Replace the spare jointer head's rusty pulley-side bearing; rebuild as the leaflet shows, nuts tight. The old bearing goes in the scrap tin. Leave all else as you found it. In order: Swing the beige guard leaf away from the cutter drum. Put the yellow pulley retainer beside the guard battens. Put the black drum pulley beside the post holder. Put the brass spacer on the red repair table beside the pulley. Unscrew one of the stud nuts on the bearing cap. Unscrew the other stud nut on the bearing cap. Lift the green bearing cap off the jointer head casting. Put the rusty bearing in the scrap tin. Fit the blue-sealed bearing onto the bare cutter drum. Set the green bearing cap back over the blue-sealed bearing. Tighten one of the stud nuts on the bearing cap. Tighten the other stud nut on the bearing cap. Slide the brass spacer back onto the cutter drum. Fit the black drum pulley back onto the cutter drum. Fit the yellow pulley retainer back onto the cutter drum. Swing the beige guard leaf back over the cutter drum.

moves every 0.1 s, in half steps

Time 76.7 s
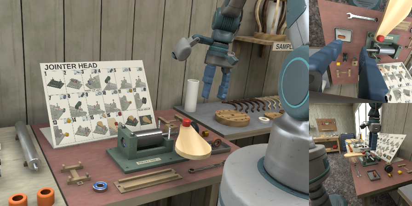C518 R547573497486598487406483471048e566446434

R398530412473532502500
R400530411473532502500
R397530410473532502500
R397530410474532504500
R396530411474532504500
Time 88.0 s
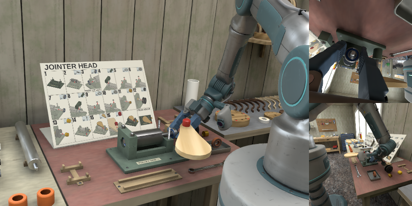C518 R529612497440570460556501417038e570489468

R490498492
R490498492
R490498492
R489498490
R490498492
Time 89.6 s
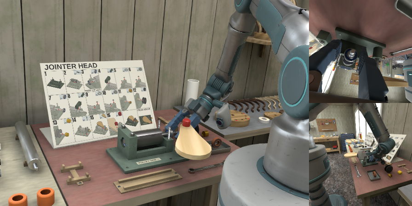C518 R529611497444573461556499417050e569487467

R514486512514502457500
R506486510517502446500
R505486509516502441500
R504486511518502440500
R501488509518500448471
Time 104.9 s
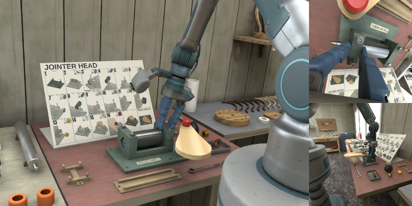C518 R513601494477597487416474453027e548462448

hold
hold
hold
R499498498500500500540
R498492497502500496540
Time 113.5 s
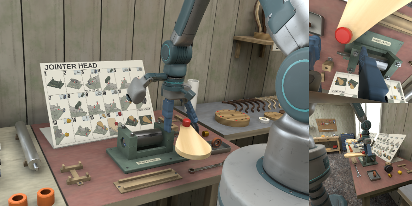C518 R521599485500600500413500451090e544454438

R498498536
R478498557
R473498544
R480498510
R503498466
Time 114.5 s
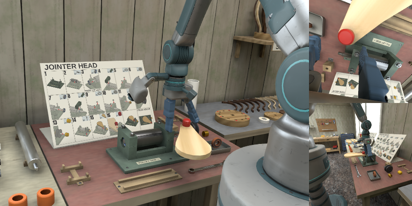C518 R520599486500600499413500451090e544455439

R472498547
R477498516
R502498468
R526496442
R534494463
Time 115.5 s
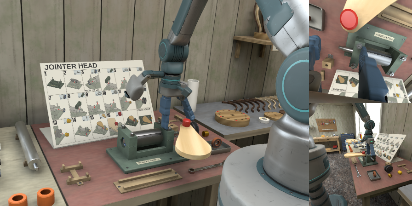C518 R517599492500600498413499451090e542458441

R485498495
hold
hold
hold
hold
hold
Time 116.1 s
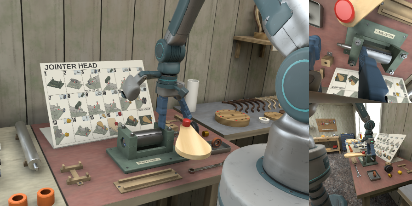C518 R515599492500600500413500451090e541458440

R508498490500476500500
R516498484500454500500
R520498479501442502500
R520498479500438500500
R519496482502442499500
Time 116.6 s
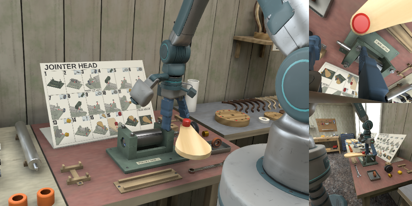C518 R519599488500600500440500420090e543455439

R517498485502450499500
R511498498500472500500
R503498517499496498500
R500498523499506498500
R500498531503510501500
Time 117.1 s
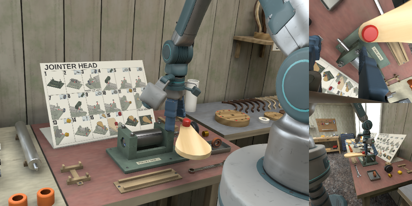C518 R521599487501600499458499409090e544456439

R498498536504520502500
R496498537505528501500
R496496540507530500500
R494496541510530501500
R492496537510528501500
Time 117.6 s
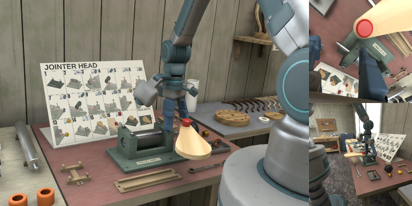C518 R520599487501600496440497420090e543457441

R490496529510522501500
R484496516508514502500
R480494502
R486496497
R495496491
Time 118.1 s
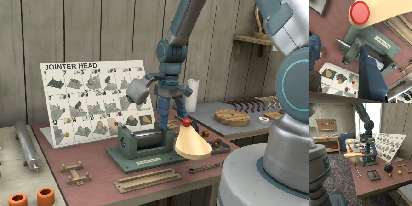C518 R516599490500600499432499427090e541457440

hold
R501496497502500499500
hold
hold
R492496521500518500500
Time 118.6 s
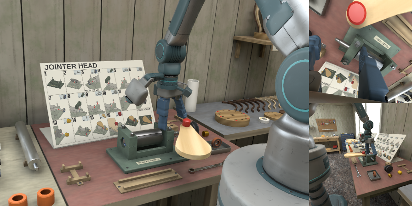C518 R516599489500600500432500427090e541456439

R482494541500538500500
R481494546500542500500
R486496539500534500500
R502496527501520502500
R515496521
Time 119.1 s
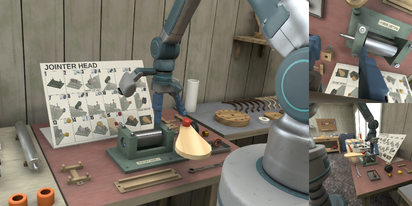C518 R512598499500600500413500451090e540461443

R499496538
R479496554
R473496544
R480496510
R504498463
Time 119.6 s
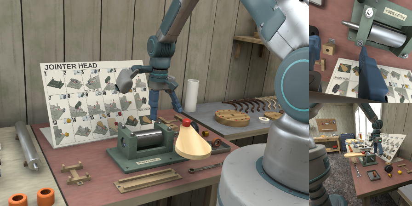C518 R508598507500600500413500451090e538466446

R526496442
R534496463
R526498501
R499500538
R480500556
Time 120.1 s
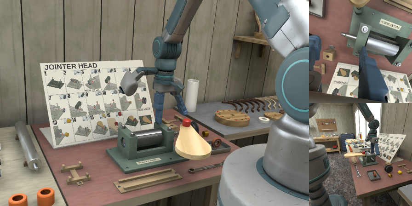C518 R512598501499600500413499450090e540462444

R473498544
R481498507
R505498465
R526496445
R532496464
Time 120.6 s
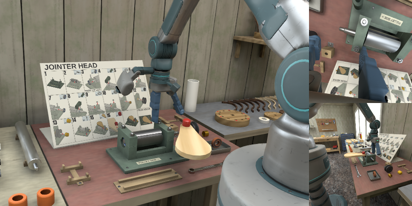C518 R511598501500600500413500451090e539462443

R526498501
R501500537
R482500555
R473498544
R480498510
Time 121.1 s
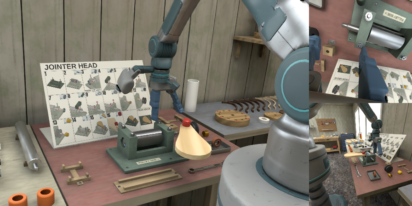C518 R509598507500600500413499451090e539466446

R502498464
R526498445
R535498465
R526498501
R498498536
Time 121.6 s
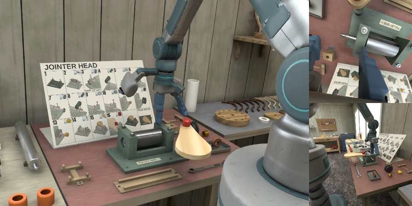C518 R513598500499600500413499450090e541461443

R480498556
R473498541
R480498510
R502498464
R526496445
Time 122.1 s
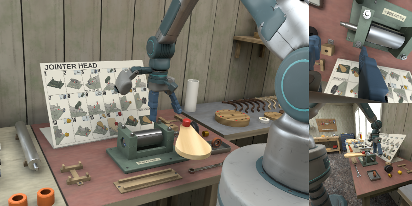C518 R509599504500600500413500451090e538464445

R534498463
R526498501
R499498538
R480498556
R475498543
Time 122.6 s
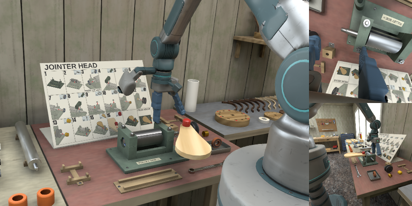C518 R510599505499600499413499450090e539465446

R482498509
R503498466
R526496445
R534498463
R525498499
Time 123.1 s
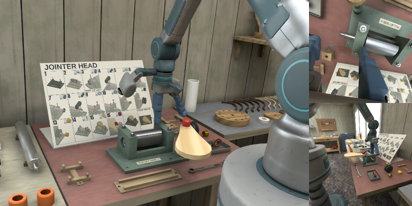C518 R513599499500600501413500451090e540461443

R498498536
R480498556
R473498544
R480498510
R503498466
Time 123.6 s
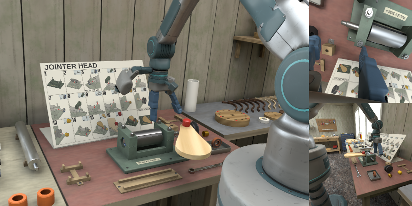C518 R508599507500600500413500451090e538466446

R526496445
R535496465
R526496501
R498498536
R480498556
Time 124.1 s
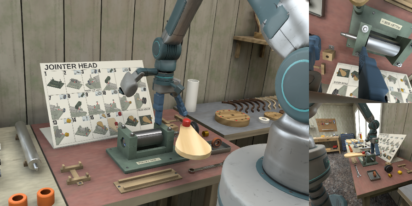C518 R512599501499600499413499450090e540463445

R475498543
R478498513
R486496492
hold
hold
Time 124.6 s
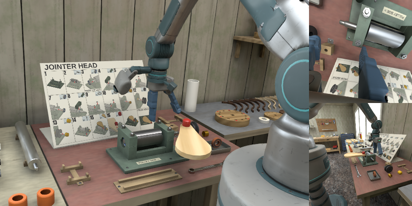C518 R507599506500600500413500451090e538466446

hold
hold
R499498498
R506498490
R515498475
R521498464
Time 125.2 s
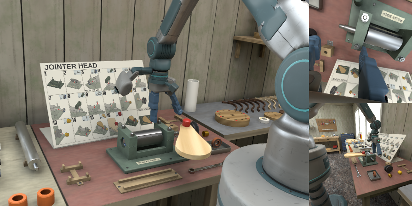C518 R509599503500600500413500451090e538464445

R521498464
R520498479
R522498498
R512496523
R489496548
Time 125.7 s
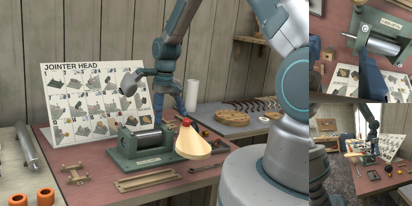C518 R512599501499600499413499450090e540462444

R477496551
R473498525
R492498486
R516496449
R531494451
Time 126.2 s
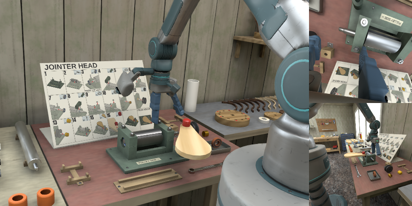C518 R511599501500600500413500451090e539463444

R531496482
R514500520
R489500551
R476498554
R474498527
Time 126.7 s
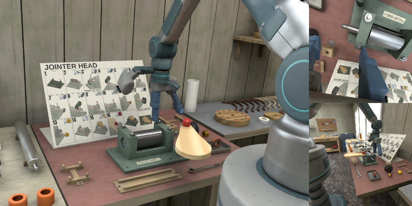C518 R509599507500600499413499451090e539465446

R489498490
R514498450
R531496451
R532496483
R514498520
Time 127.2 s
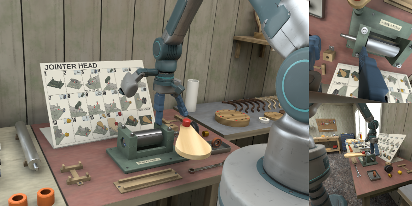C518 R513599500499600500413500450090e540461443

R488498549
R473498556
R473500533
R478498506
hold
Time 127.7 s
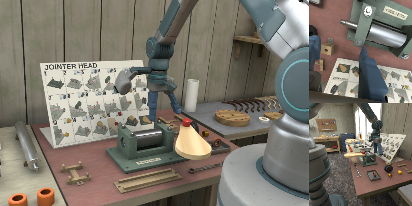C518 R507599507500600500413500451090e538466446

hold
hold
hold
R507498491500476500500
R514498485500450500500
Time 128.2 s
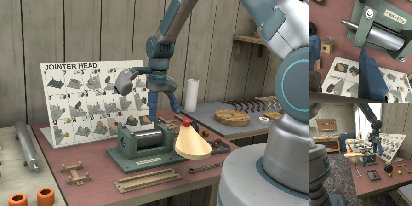C518 R508599506500600500420500440090e538466446

R519496482500438500500
R520498479500434500500
R521498481502432499500
R522498482501436497500
R513496495499456498500
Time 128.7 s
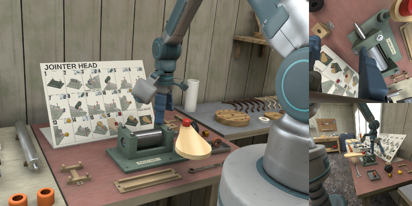C518 R513599501500600501468500405090e540462444

R505496509499480498500
R500498519
R497498525500506500500
R495498531503516501500
R493498535505524501500
